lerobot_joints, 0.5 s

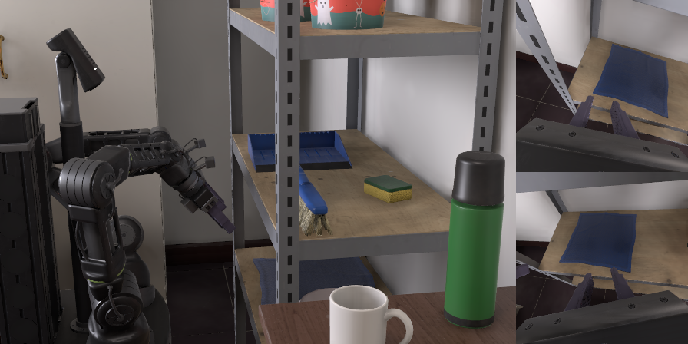R joints -11 -9 52 125 -35 54 59, 336 67 685, 59 20 -78, 32 -95 0, 36. L joints 5 -53 6 141 -17 51 1, 337 281 672, 63 3 -77, 5 -100 0, 36. Torso joints 78. Camera 186 -1689 1334, 13 95 -28, 99 -14 -1
{"right_j1.pos": -11.3, "right_j2.pos": -8.9, "right_j3.pos": 52.4, "right_j4.pos": 125.0, "right_j5.pos": -34.9, "right_j6.pos": 53.8, "right_j7.pos": 58.5, "right_grip.pos": 33, "left_j1.pos": 4.8, "left_j2.pos": -52.6, "left_j3.pos": 5.5, "left_j4.pos": 141.2, "left_j5.pos": -16.8, "left_j6.pos": 51.4, "left_j7.pos": 1.5, "left_grip.pos": 33, "t1.pos": 77.7}

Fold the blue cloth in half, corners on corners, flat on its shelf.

{"right_j1.pos": -11.1, "right_j2.pos": -9.0, "right_j3.pos": 52.6, "right_j4.pos": 123.6, "right_j5.pos": -34.1, "right_j6.pos": 55.0, "right_j7.pos": 57.5, "right_grip.pos": 33, "left_j1.pos": 4.5, "left_j2.pos": -52.3, "left_j3.pos": 6.0, "left_j4.pos": 139.7, "left_j5.pos": -16.6, "left_j6.pos": 52.8, "left_j7.pos": 1.7, "left_grip.pos": 33, "t1.pos": 25.1}
